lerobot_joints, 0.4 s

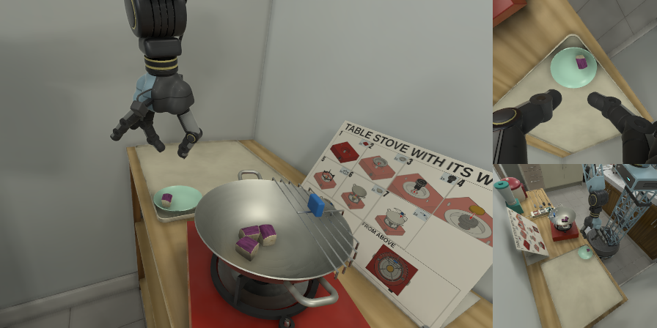R joints -3 66 51 118 -96 34 -39, 468 448 189, 5 24 -97, -93 37 5, 36, tips 0 -31 176, 30 124 157, 0 28 179, -30 122 159. Torso joints 757. Base. Camera 558 -128 415, 15 90 -41, 99 -11 12
{"j1.pos": -2.6, "j2.pos": 65.5, "j3.pos": 50.8, "j4.pos": 118.4, "j5.pos": -95.5, "j6.pos": 33.8, "j7.pos": -38.5, "grip.pos": 23, "thumb_x.pos": 0.0, "thumb_y.pos": -30.7, "thumb_z.pos": 176.0, "index_x.pos": 30.3, "index_y.pos": 124.0, "index_z.pos": 157.4, "middle_x.pos": 0.0, "middle_y.pos": 28.3, "middle_z.pos": 178.6, "ring_x.pos": -30.3, "ring_y.pos": 122.2, "ring_z.pos": 159.3, "t1.pos": 756.5, "forward.pos": 0.0, "left.pos": 0.0, "turn_left.pos": 0.0}

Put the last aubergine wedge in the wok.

{"j1.pos": -8.1, "j2.pos": 73.8, "j3.pos": 46.6, "j4.pos": 114.6, "j5.pos": -109.6, "j6.pos": 35.0, "j7.pos": -29.3, "grip.pos": 24, "thumb_x.pos": 0.0, "thumb_y.pos": -31.0, "thumb_z.pos": 175.9, "index_x.pos": 30.3, "index_y.pos": 123.5, "index_z.pos": 157.7, "middle_x.pos": 0.0, "middle_y.pos": 27.8, "middle_z.pos": 178.5, "ring_x.pos": -30.3, "ring_y.pos": 126.1, "ring_z.pos": 155.4, "t1.pos": 757.6, "forward.pos": -0.1, "left.pos": 0.0, "turn_left.pos": 0.0}
